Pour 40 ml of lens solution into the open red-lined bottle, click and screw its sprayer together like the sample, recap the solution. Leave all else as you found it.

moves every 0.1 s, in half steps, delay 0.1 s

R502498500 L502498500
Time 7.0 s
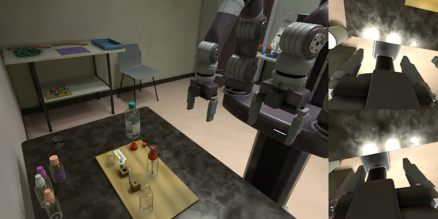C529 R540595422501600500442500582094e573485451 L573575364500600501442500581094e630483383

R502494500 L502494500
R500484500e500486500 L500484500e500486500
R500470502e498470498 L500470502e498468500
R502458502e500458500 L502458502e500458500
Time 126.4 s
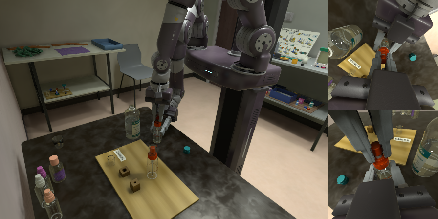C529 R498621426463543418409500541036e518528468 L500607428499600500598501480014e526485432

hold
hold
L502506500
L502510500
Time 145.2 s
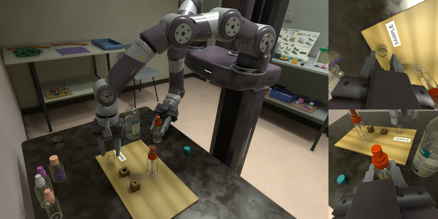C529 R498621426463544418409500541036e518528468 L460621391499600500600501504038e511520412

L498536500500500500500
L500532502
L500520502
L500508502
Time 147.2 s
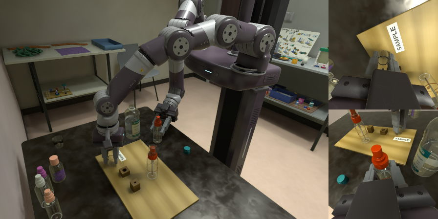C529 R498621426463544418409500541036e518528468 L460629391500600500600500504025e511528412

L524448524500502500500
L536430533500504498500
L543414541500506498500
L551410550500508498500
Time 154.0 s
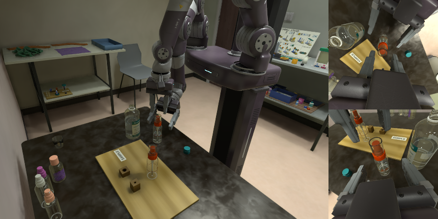C529 R500616435463544418409500541090e516524471 L501597428499600500599501487040e532477433

R425482545498502500500 L531512484500438500500
R419486535498502502500 L533524482502432500500
R428490527498500502500 L537526483502428500500
R449492518 L539528481500426500500
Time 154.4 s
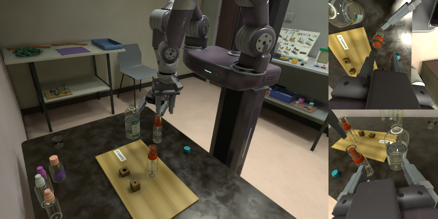C529 R486613445462543418409500542090e499520484 L507598425499600500595501530040e534476431

R469496510 L539528481500426500500
R488498505 L537528481500428500500
L535530480500426500500
L533532482500426500500
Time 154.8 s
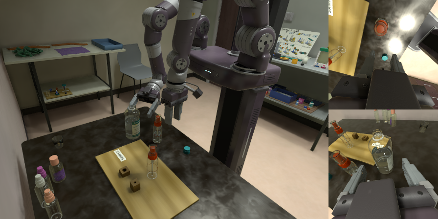C529 R478612448462542418409500542090e493519491 L515605420499600500564501577040e533480426

L531532484502428500500
L531534484500428500500
L529534484500430500500
L529534484500430500500e488530473
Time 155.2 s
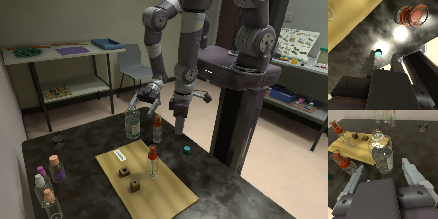C529 R478612448462542418409500542090e493519491 L522612416500600500512500599040e532486420

L531536486500428500500e488534471
L527534490500438502500e490534471
L521528491500450502500
L514520495500466500500
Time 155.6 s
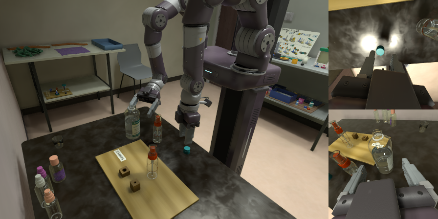C529 R478612448462542418409500542090e493519491 L528620413500600500462500592040e530493414

L510514497500480500500
L504506498
L502502500500498500500
hold
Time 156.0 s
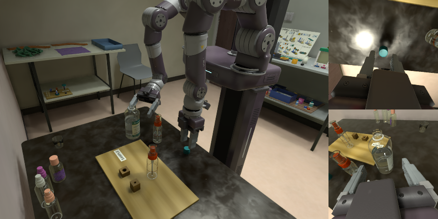C529 R478612448462542418409500542090e493519491 L530624412500600500446500584040e530496411

hold
hold
hold
hold
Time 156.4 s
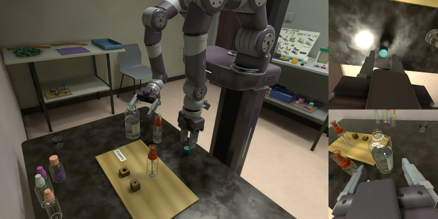C529 R478612448462542418409500542090e493519491 L530624412500600500446500584040e530497411

R502498502
hold
hold
R500500496 L500506502
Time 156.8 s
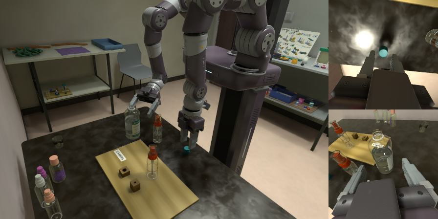C529 R478612448462542418409500542090e493519491 L530624412500600500446500584040e530497411

R497504488 L502514502
R491510479 L504526502
R488514471 L504534504
R488516467 L502530504
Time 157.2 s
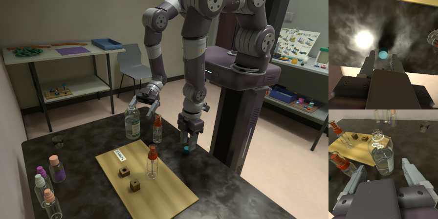C529 R477613445462542418409500542090e493521489 L530628412500600500446500584040e528500411

R486516465 L502518502
R486516467 L502508502
R488514471
R492508477
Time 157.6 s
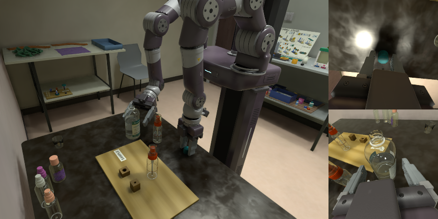C529 R473617437462542418409500542090e495524485 L530632412500600500446500584040e527505410

R495504488
R498502496
R500500500
hold
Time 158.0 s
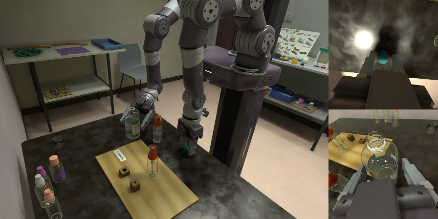C529 R472619433462542418409500542090e495526483 L530633412500600500446500584040e527505410

hold
R502498500500498500492 L502498500498500500492
hold
R502498502500500500492 L502498502500500500492
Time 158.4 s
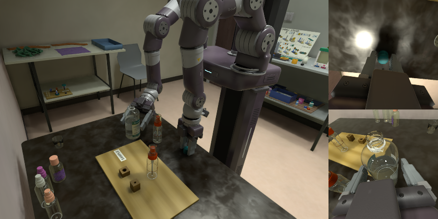C529 R472619433463542418409500541082e495526483 L530632412500600500446500584032e527505410

hold
R500498502500500500492 L500498502500500500492
hold
R502498500500500502492
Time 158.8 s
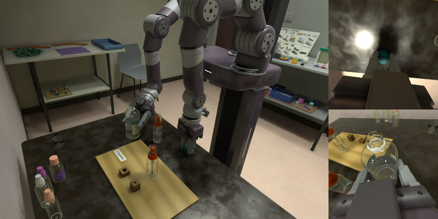C529 R472619433463543418409500541066e495526483 L530632412500600500446500584026e527505411

hold
R502500502500500500492
hold
R502498502500500500492
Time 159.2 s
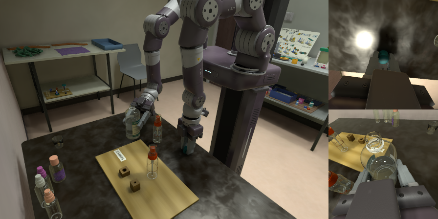C529 R472619433462542418409499541061e495526483 L530632412500600500446500584025e527505411

hold
L502496500
L502488500
L502476502
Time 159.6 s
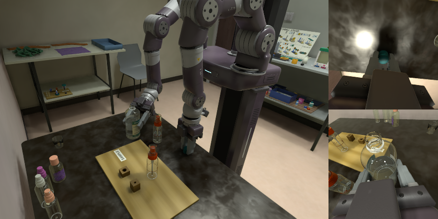C529 R472619433462542418409499541061e495526483 L530632412500600500446500584025e527505411

L500458502500498500500
L496444504500492502500
L487434509500480502500
L477432512500466502500
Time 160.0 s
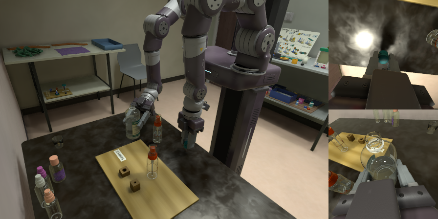C529 R472619433462542418409499541061e495526483 L530624412499600499444500583025e529496412

L463436517500450506500
L452442523501438508500
L448444524503430508500
L446448524503426508500
